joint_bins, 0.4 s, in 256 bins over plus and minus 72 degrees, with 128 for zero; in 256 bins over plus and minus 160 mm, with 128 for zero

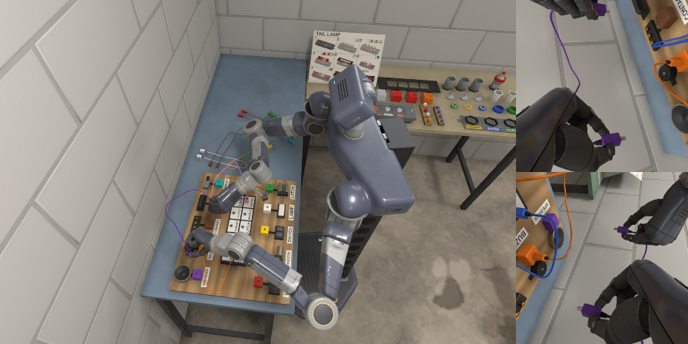R joints 20 59 -85 110 4 -73 2, 517 27 210, 76 -26 -59, 38 92 8, 3, tips 16 33 124, 16 58 125, 6 45 63, -10 43 56, -22 42 51. L joints 62 66 -77 103 60 -50 -53, 589 216 229, 72 23 -66, -30 96 1, 2, tips 15 -34 124, 16 -57 126, 6 -45 63, -10 -42 56, -22 -42 51. Torso joints 649. Base. Camera 397 709 1289, -5 -61 -79, -100 9 0

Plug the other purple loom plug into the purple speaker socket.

128 128 128 128 128 128 128 0 128 128 128 128 128 128 128 128 128 128 128 128 128 128 128 135 106 111 122 103 148 126 0 128 128 128 128 128 128 128 128 128 128 128 128 128 128 128 128 128 128 128
